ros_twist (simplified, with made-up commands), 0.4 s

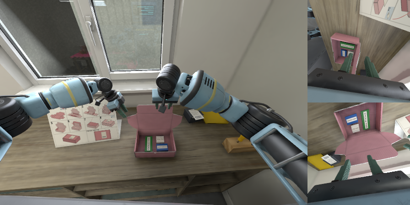R 519 -32 327, 35 2 -94, -5 100 1, 51. L 554 193 237, 2 -35 -94, 100 5 0, 36. Base. Camera 118 3 679, 78 3 -63, 3 -100 0

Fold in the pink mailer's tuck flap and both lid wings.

right_twist: {linear: {x: 0.089, y: -0.058, z: -0.008}, angular: {x: -0.02, y: 0.65, z: 0.00}}
right_gripper: {position: 0.040}
left_twist: {linear: {x: 0.000, y: 0.000, z: 0.000}, angular: {x: 0.00, y: 0.00, z: 0.00}}
left_gripper: {position: 0.036}
cmd_vel: {linear: {x: 0.000, y: 0.000}, angular: {z: 0.000}}
